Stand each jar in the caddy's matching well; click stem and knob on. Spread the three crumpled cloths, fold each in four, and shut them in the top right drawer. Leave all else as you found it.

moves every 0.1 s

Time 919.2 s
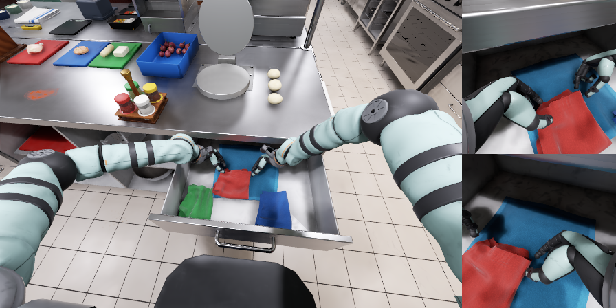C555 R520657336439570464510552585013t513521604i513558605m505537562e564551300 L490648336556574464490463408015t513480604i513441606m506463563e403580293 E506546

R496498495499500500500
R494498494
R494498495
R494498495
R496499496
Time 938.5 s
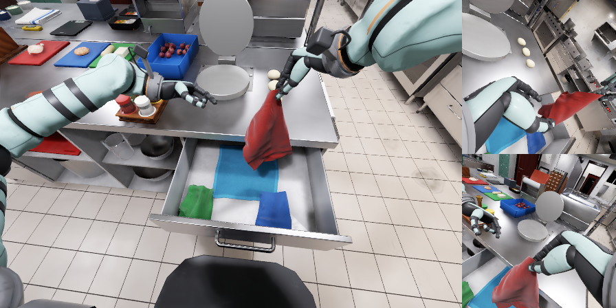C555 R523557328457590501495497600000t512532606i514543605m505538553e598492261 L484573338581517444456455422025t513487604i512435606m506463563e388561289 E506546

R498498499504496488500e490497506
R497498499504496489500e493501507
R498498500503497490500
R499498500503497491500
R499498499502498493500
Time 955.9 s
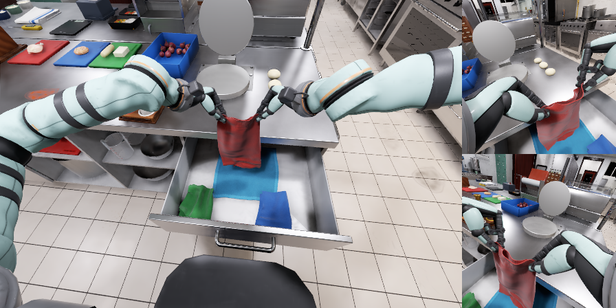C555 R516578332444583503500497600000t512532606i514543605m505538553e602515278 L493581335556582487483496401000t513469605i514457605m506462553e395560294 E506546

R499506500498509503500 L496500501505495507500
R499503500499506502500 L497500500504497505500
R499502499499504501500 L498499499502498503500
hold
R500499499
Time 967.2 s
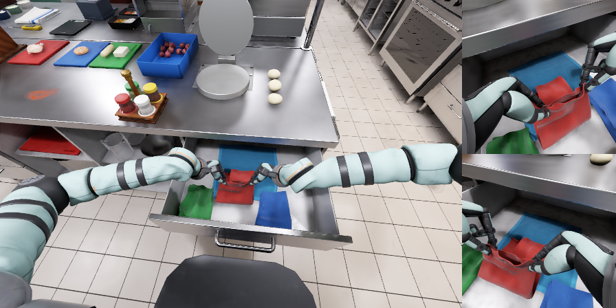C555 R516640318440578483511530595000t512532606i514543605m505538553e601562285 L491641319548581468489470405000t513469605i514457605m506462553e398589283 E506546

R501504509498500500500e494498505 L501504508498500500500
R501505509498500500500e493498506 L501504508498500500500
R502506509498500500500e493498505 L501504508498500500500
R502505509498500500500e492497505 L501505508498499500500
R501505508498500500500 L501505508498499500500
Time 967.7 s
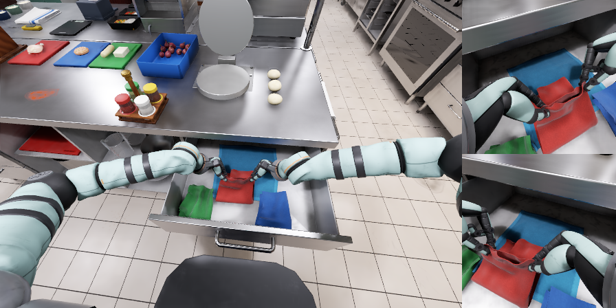C555 R516643323440577479511533594000t512532606i514543605m505538553e598561287 L492644324548580465489466407000t513469605i514457605m506462553e401589286 E506546

R501506507498500500500 L501505507498500501500
R502506508498500500500 L502505507498500501500
R502506509498501500500 L501506507498500500500
R501506508498501500500 L501506508
R502506507498500500500 L501506507499500500500
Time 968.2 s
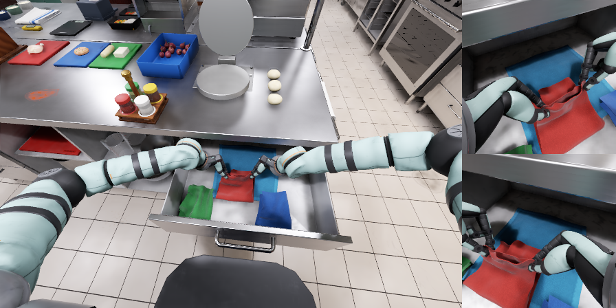C555 R517647328440576476511538592000t512532606i514543605m505538553e593560290 L493648329548579462489462408000t513469605i514457605m506462553e405590288 E506546

R501506507 L501506507
R501507507499500500500 L501506507499500500500
R501507507 L502506506499500500500
R502507507 L501506506499500500500
R501507506 L501507506
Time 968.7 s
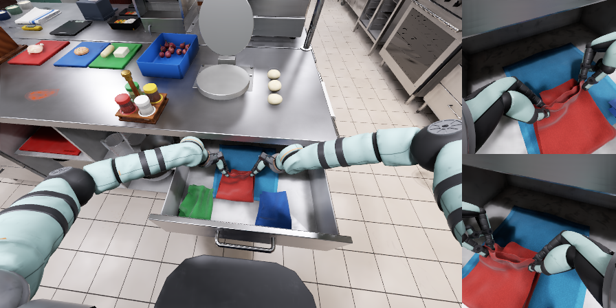C555 R518652333439575474511540591000t512532606i514543605m505538553e588560292 L493652333548578460489460409000t513469605i514457605m506462553e409591289 E506546

R501508506499500500500 L501507505
R501508506 L501507505
R501506505 L500506505
R501505503 L501505504
R501503502 L501503502
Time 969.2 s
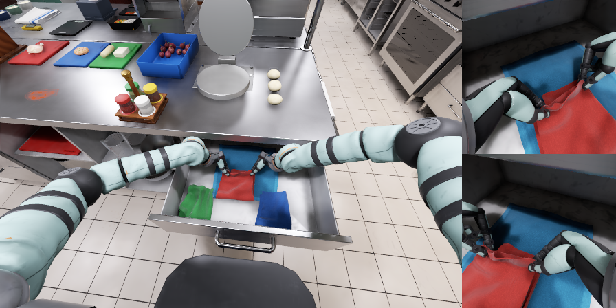C555 R518657336439575473511541591000t512532606i514543605m505538553e583561295 L494657336548578459489459409000t513469605i514457605m506462553e412592290 E506546

R500501501 L501501501
R500500499
hold
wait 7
Rt501512496i501491497 Lt501490497i502509497
Rt501502498i500501499m500499504 L500498500t500499499i500499500m500501504
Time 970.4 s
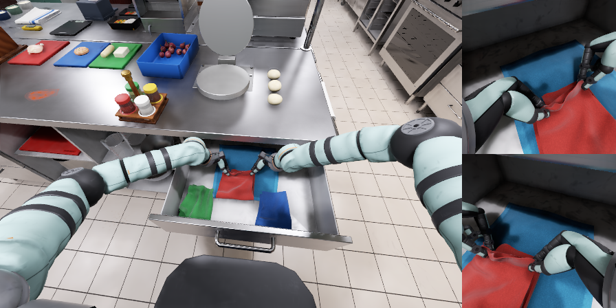C555 R518657337439575474511541591000t512532606i514543605m505538553e581561295 L494657336548578460489460409000t513469605i514457606m506462553e413593290 E506546

Rt501490499i499513500m500500505 Lt500509499i499487500m500502507
Rt501487499i499517500m500498507 Lt500513500i498483500m500500506
Rt500487499i499517499m500499506 Lt500513500i498484499m500500505
Ri500510499m500499503 Lt500507500m500500502
Rt500497500i500504500m500500502 Li500497500m500500502
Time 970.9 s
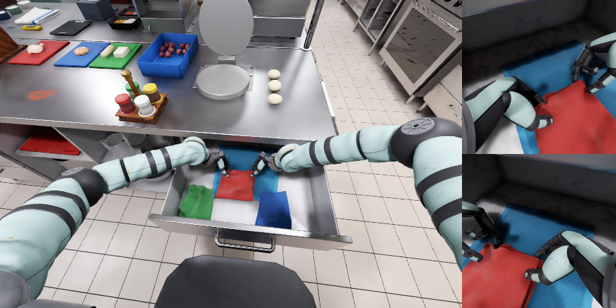C555 R518657337439575474511541591015t513519604i513559605m505536561e581561295 L494657337548578460489459409016t513481605i513441605m506463560e413593290 E506546

Rm500501501 Lm500500502
hold
R501498499 L500498501
R501497501 L500498502500500501500
R501497501 L500498503
R500497501 L499498503
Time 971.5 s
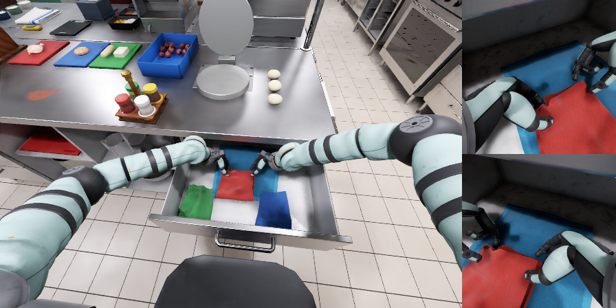C555 R519657338439575474511541591019t513518605i513561605m505537562e580560295 L494657338547578459490459409018t513482604i513439605m506464562e413592291 E506546

R500497501 L500497503
R501497501 L500497503
R501497501 L500498502
L500498502
R500498498
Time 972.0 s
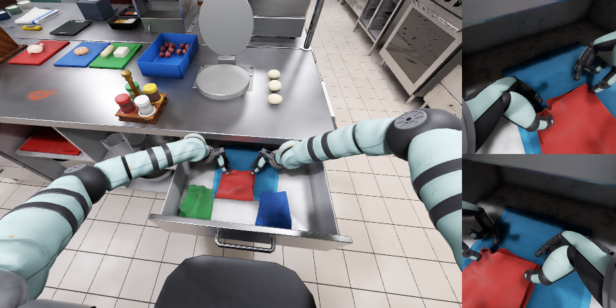C555 R519656339439575474511541591019t513518605i513561605m505537562e578558297 L494657340547578459490459409018t513482604i513439605m506464563e414592291 E506546

R500498498 L500498500
R500498498
hold
hold
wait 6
R500497498 L500497499
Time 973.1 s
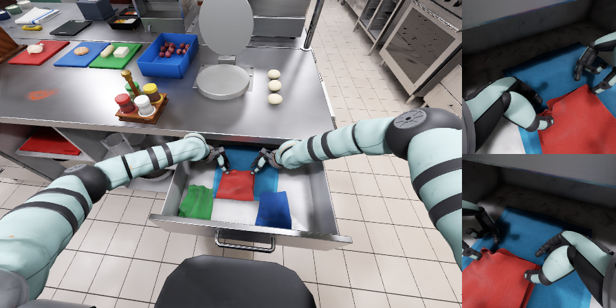C555 R519656339439575474511541591019t513518605i513561605m505537562e578558297 L494657340547578459490459409018t513482604i513439605m506464563e414592291 E506546

R501496497 L499496499
R501493497 L499494499
R501490497 L499493499
R502487495501499500500 L498491498
R502486493 L497488497
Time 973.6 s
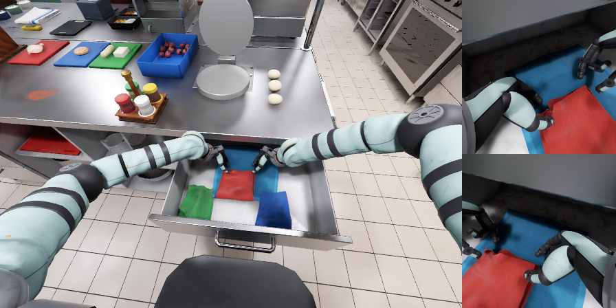C555 R520652338440575474510540591019t513518605i513561605m505537562e581555296 L493654340547578460490459409018t513482604i513439605m506464563e413591292 E506546

R503484491 L497486496
R502481488e512489497 L497484495
R502480486502498500500 L497483494
R502480485505495499500 L497483492501500500500
R501480484506494499500 L497484490503500500500
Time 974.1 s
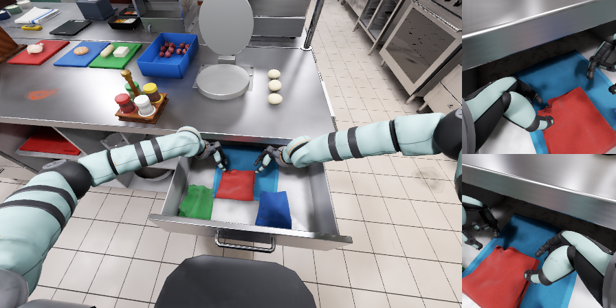C555 R521642332442577475506535593019t513518605i513561605m505537562e591552292 L491645337547579461490461409018t513482604i513439605m506464563e408587291 E506546

R501479484506494499500 L497484488504500500500
R502480484507494499500 L496484488505500500500
R502480485507493499500 L497485489505501499500
R502482488507491498500 L497485489505501499500
R503485492507489497500 L496485488505500500500
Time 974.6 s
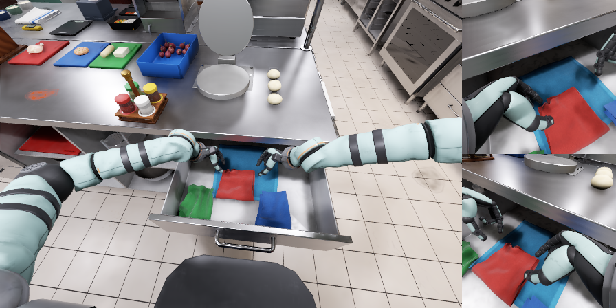C555 R523632326448583478494522597019t513518605i513561605m505537562e601549287 L489638331548582469489470405018t513482604i513439605m506464563e400585288 E506546

R504488496506487497500 L496484489505500500500
R505489498506487496500 L496484490504501500500
R504490500506487496500 L495484493504501500500
R504490500506487496500 L494483496504502500500
R504490499506487496500 L493483498504503500500
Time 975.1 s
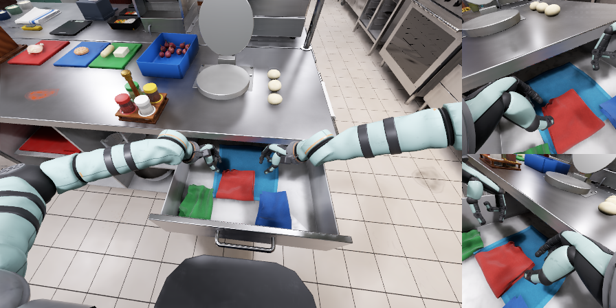C555 R525628325459588477473513595019t513518605i513561605m505537562e600540287 L486630328547584474488477403018t513482604i513439605m506464563e395582286 E506546

R504490499506487496500 L492483498503503500500
R504490499506488496500 L491483499503502501500
R505489499506488495500 L492483500503502501500
R505489499506487495500 L492483499503503500500
R504490499506487496500 L492483499504503500500
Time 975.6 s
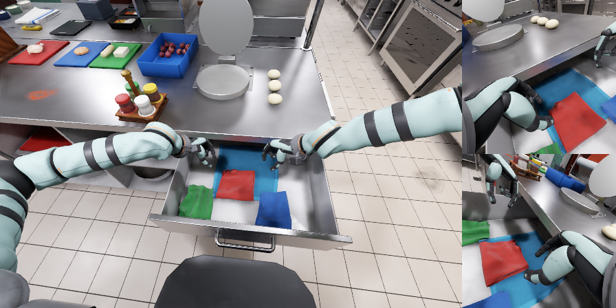C555 R528622326473594479449505586019t513518605i513561605m505537562e597530287 L481621328545586478483484403018t513482604i513439605m506464563e390575285 E506546

R504490498506487496500 L492484499504502501500
R505490498506487496500 L492483500503502501500
R505490498506487496500 L492483500503502501500
R504490499506487496500 L492483499503503501500
R504490499506487496500 L492483499503503500500
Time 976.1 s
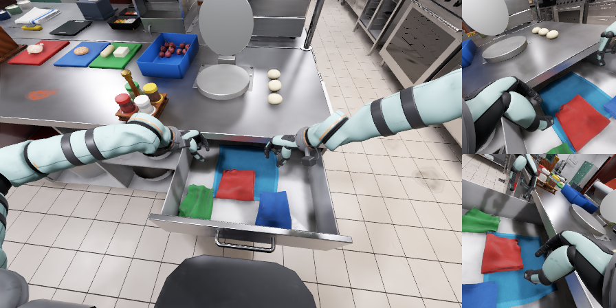C555 R531618326484598485430500571019t513518605i513561605m505537562e593521287 L477612329543589481479490403018t513482604i513439605m506464563e385569283 E506546

R504490498506488496500 L492483500504502500500
R505490498506488495500 L492484499504502501500
R505491498506487495500 L492484499503503501500
R504491498505488496500 L492484500503503500500
R504491499505489497500 L493484499503502500500
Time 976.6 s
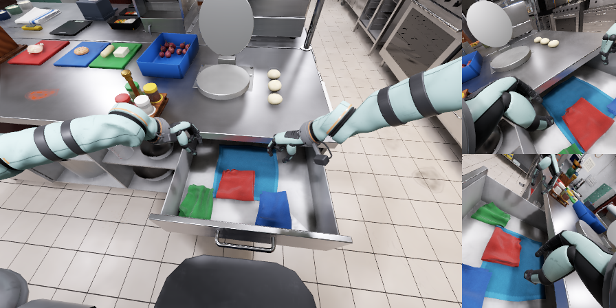C555 R534613325495600494415499553019t513518605i513561605m505537562e590514285 L472604329542590485474496403018t513482604i513439605m506464563e381562280 E506546

R504492499505490497500 L495486499502502501500
R504494498504492497500 L496489499502501501500
R503494498503493498500 L496491499502501500500
R502495499502495498500 L496492499
R501497499502497499500 L498494499501501500500
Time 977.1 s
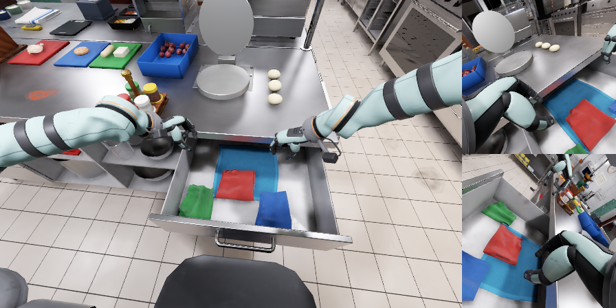C555 R535611326500600500409500541019t513518605i513561605m505537562e589510284 L470600329541590487472499404018t513482604i513439605m506464563e379558278 E506546

R501498499501498499500 Le500496501
R501498499 L500498499
hold
hold
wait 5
B496500500
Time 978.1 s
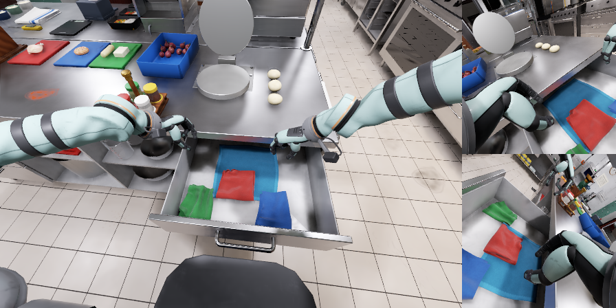C555 R536611326500600500408500540019t513518605i513561605m505537562e588510284 L469599329540591488472499404018t513482604i513439605m506464563e379556278 E506546

B484500500
B469500500
R500495494 B456500500
B448500500
B448500500
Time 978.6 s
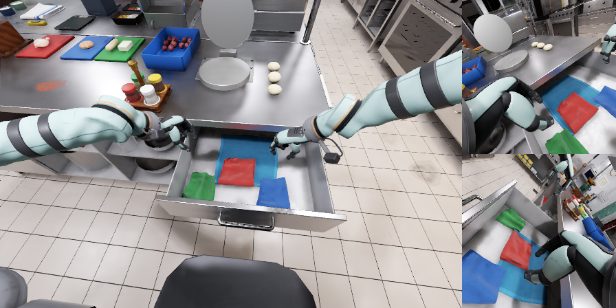C555 R535610324500600500408500540019t513518605i513561605m505537562e588509279 L469599328540591487472499404018t513482604i513439605m506464563e378555273 E506546

B455500500
B467500499
B484500499
hold
hold
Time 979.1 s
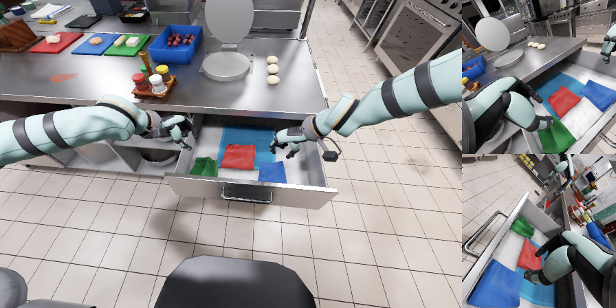C555 R536611327501600500408500540019t513518605i513561605m505537562e588510286 L470599330541591488472500404018t513482604i513439605m506464563e379557280 E506546

hold
hold
hold
hold
hold
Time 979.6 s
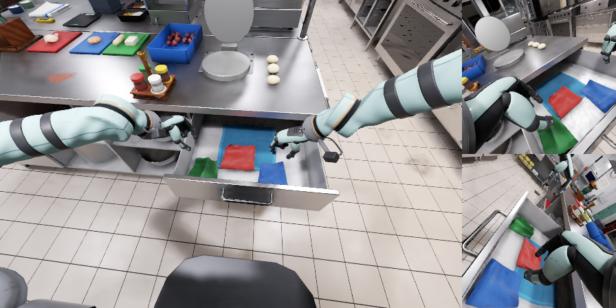C555 R536610326500600500408500540019t513518605i513561605m505537562e588510285 L469599329540591488472500404018t513482604i513439605m506464563e379556278 E506546

hold
hold
R501499496t500502500i500499500
R502499492501499500500t500506500i500495500
R503499487502497500500
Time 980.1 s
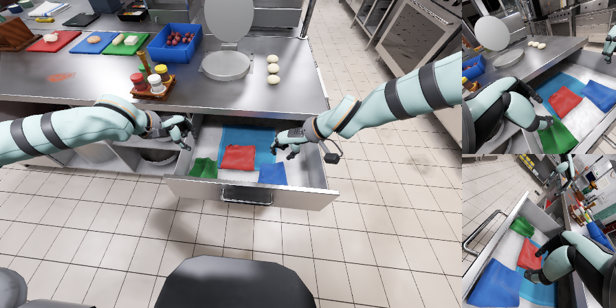C555 R536611324501600501408500540016t513520605i513560605m505537562e589510283 L469599329541591488472499404018t513482604i513439605m506464563e379556278 E506546

R504500483503496500500t500505500i500495500
R506502479503496500500t500504500i500495500
R506502477503496499500t500504500i500495500
R506502476504495499500t500504500i500494500
R506502475504495500500t500505500i500494500
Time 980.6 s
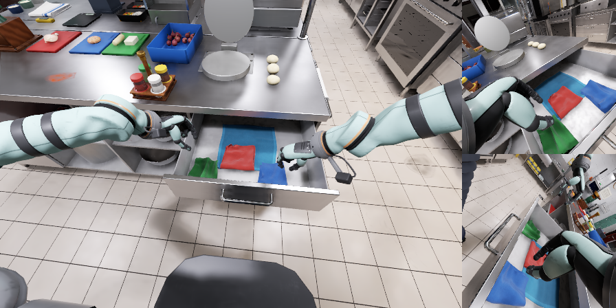C555 R539612314501600507405499532005t513527605i513552606m505537562e598512279 L469599329541591488472499404018t513482604i513439605m506464563e379556278 E506546

R506502475504495500500t500505500i501494500
R506503476504495499500t500505500i501494500
R506506477505496499500t500505500i501494500
R505509478507497500500t499505500i500495499
R503514481510498499500t500503500i500497499
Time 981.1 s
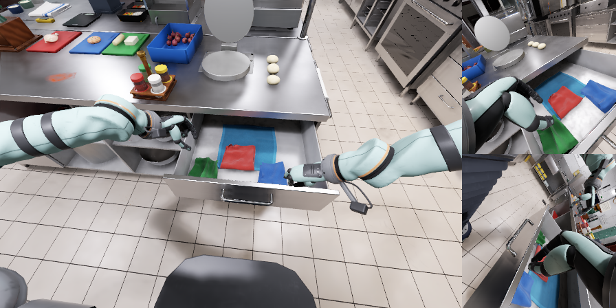C555 R542616302501598517403497524000t513533605i514544606m505537562e610519272 L469599329541591488472499404018t513482604i513439605m506464563e379556278 E506546

R502517484512499499500t500508497i501491497m500500499
R502520489512499500500t500505498i500497499m500500498
R501521493511500500500
R500522497510500499500t501506499i501497499
R500522500509500499500m500500499
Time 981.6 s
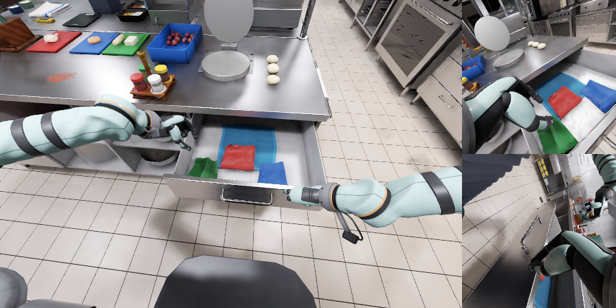C555 R542626298502593536403494522000t512533605i514542605m505537560e619539269 L469599329540591488472499404018t513482604i513439605m506464563e378556278 E506546

R500520501508500500500t501505498i501498499m500500499
R500517501506500500500t500503499i500501500e500522501
R500511501504500500500m500500501
R500506500502500500500i499500500m500500502
R500503499501500500500
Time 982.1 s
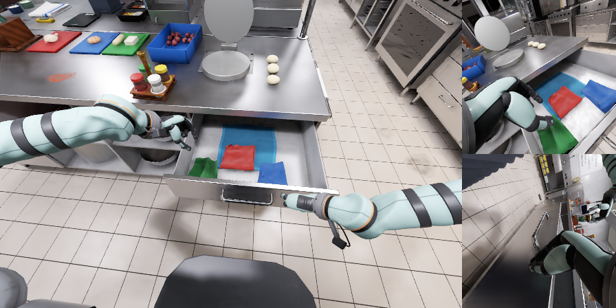C555 R542635299503589546403492522000t512533605i515542605m505537560e619550269 L469599329540591488472499404018t513482604i513439605m506464563e378556278 E506546

R500500499t500504499i500499500
Rt501506498i501496499m500500499
Rm500500498
Rm500500497
hold
R500499500m500500498
R500499501501500500500
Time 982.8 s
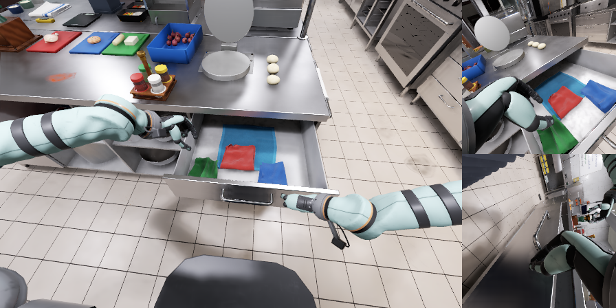C555 R542636299503588547403492522000t512534605i515543605m505537558e619550269 L469599329540591488472499404018t513482604i513439605m506464563e379556278 E506546

R500498503i501497498
R501498505501500500500
R501499507502500500500
R501499509502500500500t500502499i500501500m500500501
R501499510503500500500t500502499m500500502
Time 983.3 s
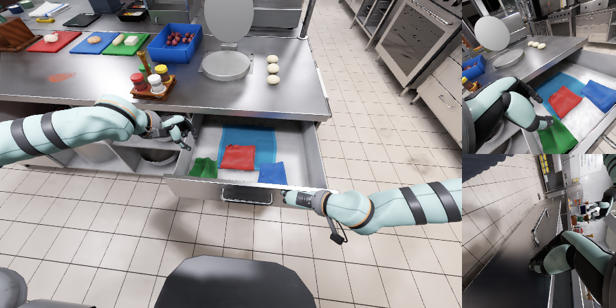C555 R542636302503587549403491521000t515533605i515542605m505537558e619551269 L469599329540591488472499404018t513482604i513439605m506464563e379556278 E506546

R502499514504500499500t498504498i500500499m500500503
R503499519504500499500t498511496i501493497m500500501
R503499521504500500500t499519492i502485492m500500499
R503499521504500500500t499520492m500500497
R503500520504500499500t499523491i502483491
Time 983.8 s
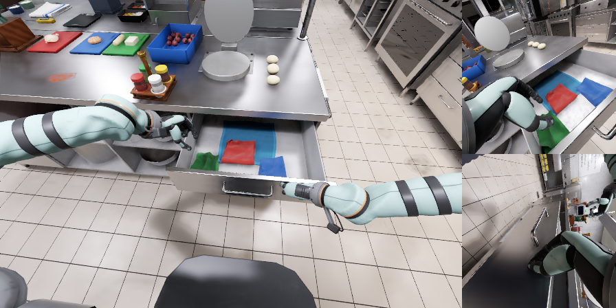C555 R543636309503585553403490521000t515533604i515540605m505537559e619552270 L469599330540591488472500404018t513482604i513439605m506464563e379557279 E506546

R503499520505500499500t501529486i505476486m500500497e496501505
R503499519505500500500
R503499519504501500500m500500497
R503498520504501499500
R503498520505500499500t502528486
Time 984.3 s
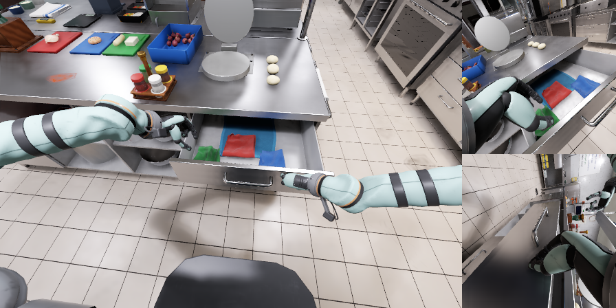C555 R544636319504581558403490521000t514535605i514541605m505537554e617553272 L469599330540591488472500404018t513482604i513439605m506464563e379557279 E506546

R503498520505500500500m500501498
R503498520504500500500
R503498520504500500500
R503498520505500499500
R503498520505500499500
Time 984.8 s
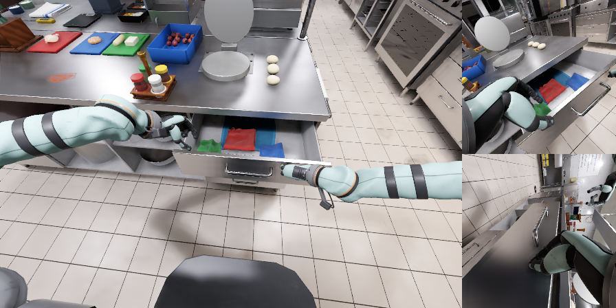C555 R545636328504577563403489519000t515535605i514541605m505538553e616556273 L469599330540591488472500404018t513482604i513439605m506464563e379556279 E506546

R502498520505500500500
R502498520504500500500e495505505
R503498519504500499500e494504506
R503498520505501499500e496506504
R502498520504501500500e496508503
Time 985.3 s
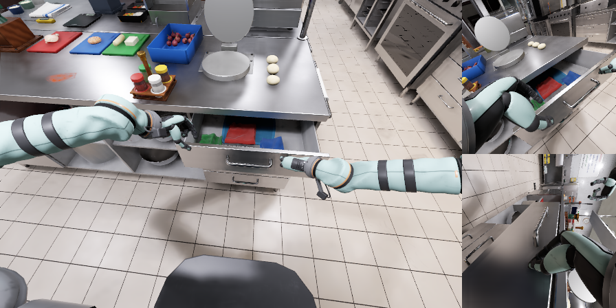C555 R546636337504573568403488519000t515535605i514541605m505538553e615558274 L469599330540591488472500404018t513482604i513439605m506464563e379556279 E506546

R502498520504500500500e496508503
R503498520504500500500
R503499520505500499500
R502499519505500499500
R503498519504500500500
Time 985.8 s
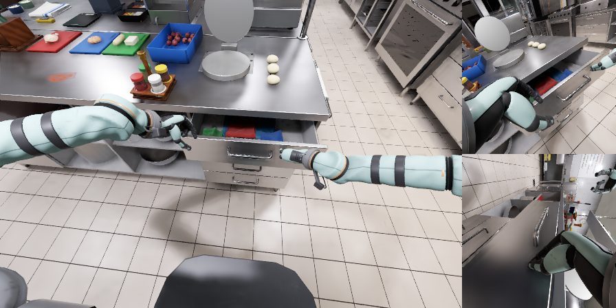C555 R547636345505569572402488518000t515535605i514541605m505538552e613562275 L469599330540591488472500404018t513482604i513439605m506464563e379556279 E506546

R503498520504500500500
R502499520504500500500
R502499519504501500500
R502499519504501500500
R502498520504500499500
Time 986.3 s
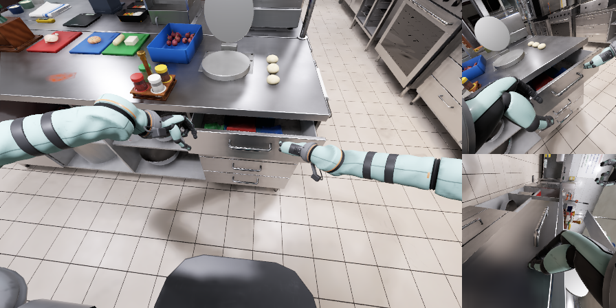C555 R548636355505564577403486518000t515535605i514541605m505538552e611568275 L469599330540591488472500404018t513482604i513439605m506464563e379556279 E506546

R502498520504500499500
R502498520504500500500
R502498519504500500500
R502498518504500500500
R501498517504500500500
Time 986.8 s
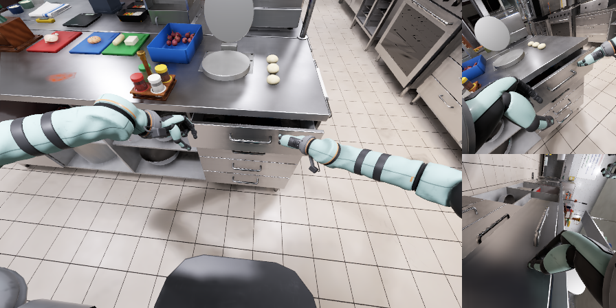C555 R549636364505560580402486516000t516535605i514541605m505538552e608577274 L469599330540591488472500404018t513482604i513439605m506464563e379556279 E506546

R501498515
R501498513503500499500
R501498511
R501498509502500500500
R501498507
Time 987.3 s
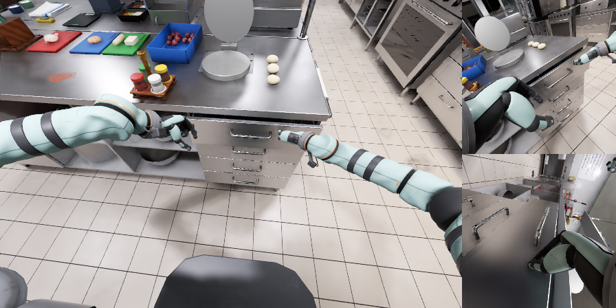C555 R550636369505557582402486516000t516535605i514541605m505538552e604584273 L469599329540591488472500404018t513482604i513439605m506464563e379556279 E506546

R500498505e493510498
Re494508499
hold
hold
hold
hold
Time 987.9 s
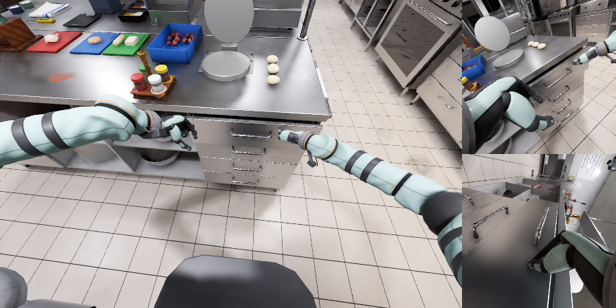C555 R550636370505556582402485516000t516535605i514541605m505538552e603587272 L469599330540591488472500404018t513482604i513439605m506464563e379556279 E506546

R500498504
R500498505501501500500
R500498506
R501498507501500500500
R501498507
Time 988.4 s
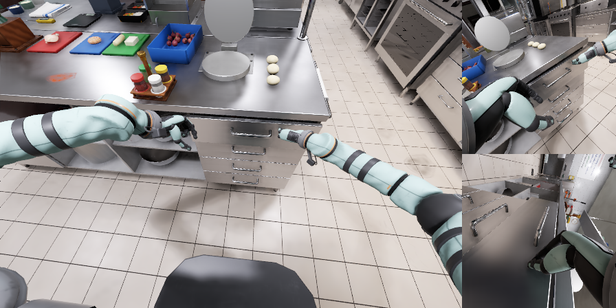C555 R550636372505556583402485516000t516535605i514541605m505538552e602588272 L469599330540591488472500404018t513482604i513439605m506464563e379556279 E506546

R500498507501500499500
R500498507
R501498507502500500500
R501498507
R500498507
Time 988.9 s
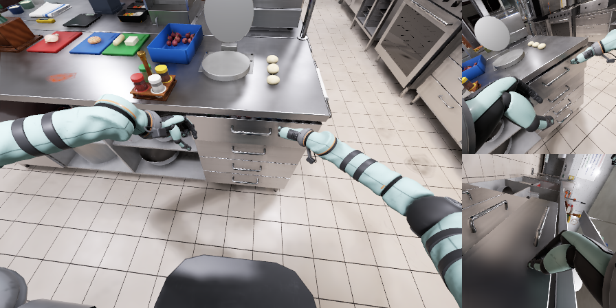C555 R551637375505555584402485516000t516535605i514541605m505538552e599591272 L469599330540591488472500404018t513482604i513439605m506464563e379556279 E506546

R500498507
R500498506
R500498506
R500498506501500500500
R500498506
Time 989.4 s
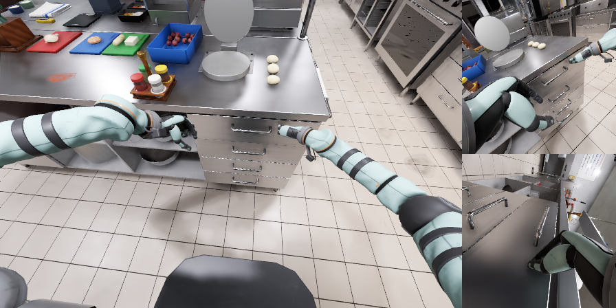C555 R551637377505554584402485516000t516535605i514541605m505538552e597593273 L469599330540591488472499404018t513482604i513439605m506464563e379556278 E506546

R500498506
R500498505501500500500
R500498505
R500498506
R500499500500500500500
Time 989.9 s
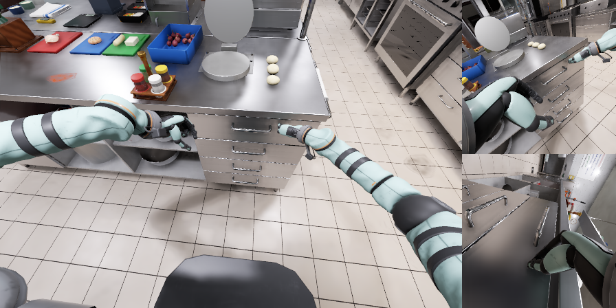C555 R551637379505554584402485516000t516535605i514541605m505538552e595594274 L469599330540591488472500404018t513482604i513439605m506464563e379556279 E506546

hold
hold
hold
hold
hold
R500497500501500499500
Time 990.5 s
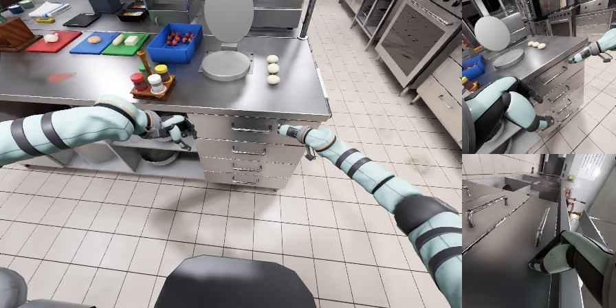C555 R551637378505554584402485516000t516535605i514541605m505538552e595593273 L469599329540591488472499404018t513482604i513439605m506464563e379556278 E506546

R500496497t500521490i504481490m500500501 Lt500506500i500494500
R499494493499501500500t498497500i500505501m500499505 Lt500512500i500488500
R498493486497500500500t498471501i498531502m500499509 Lt500516500i500484500
R497491479496500500500t499463500i498538500 Lt500515500i500486500
R496490473495500501500t499469499i499532499m500500505
